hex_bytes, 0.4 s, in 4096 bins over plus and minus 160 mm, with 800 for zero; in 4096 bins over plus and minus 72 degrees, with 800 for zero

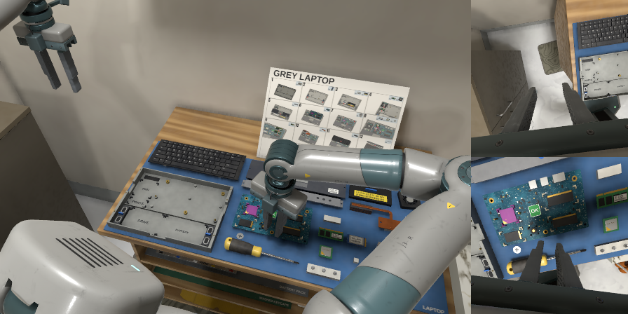R 96 801 518, -1 100 0, 79 1 -61, 24. L -453 542 795, 1 100 0, 96 -1 -27, 52. Base. Camera 1696, 0 72 70, 100 0 0

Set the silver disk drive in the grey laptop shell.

AB9C018428007FCAC0D088018057FF80080080098D800800800
